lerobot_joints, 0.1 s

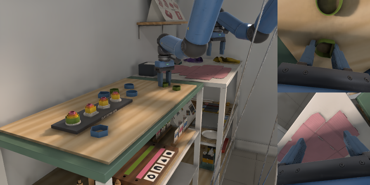R joints 7 29 85 0 -114 -7, 591 -276 152, 0 0 -100, 0 100 0, 94. L joints -12 20 76 0 -96 16, 548 114 24, 0 0 -100, -7 100 0, 41. Torso joints 773. Base. Camera -490 789 335, 86 -43 -28, -45 -89 -2
{"right_j1.pos": 6.8, "right_j2.pos": 29.3, "right_j3.pos": 85.0, "right_j4.pos": 0.0, "right_j5.pos": -114.3, "right_j6.pos": -6.8, "right_grip.pos": 100, "left_j1.pos": -12.3, "left_j2.pos": 20.1, "left_j3.pos": 76.1, "left_j4.pos": -0.1, "left_j5.pos": -96.3, "left_j6.pos": 16.3, "left_grip.pos": 43, "t1.pos": 772.8, "forward.pos": 0.0, "left.pos": 0.0, "turn_left.pos": 0.0}

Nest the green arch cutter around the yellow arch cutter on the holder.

{"right_j1.pos": 6.8, "right_j2.pos": 29.3, "right_j3.pos": 85.0, "right_j4.pos": 0.0, "right_j5.pos": -114.3, "right_j6.pos": -6.8, "right_grip.pos": 100, "left_j1.pos": -12.2, "left_j2.pos": 20.0, "left_j3.pos": 77.4, "left_j4.pos": -0.1, "left_j5.pos": -97.4, "left_j6.pos": 16.2, "left_grip.pos": 38, "t1.pos": 772.8, "forward.pos": 0.0, "left.pos": 0.0, "turn_left.pos": 0.0}
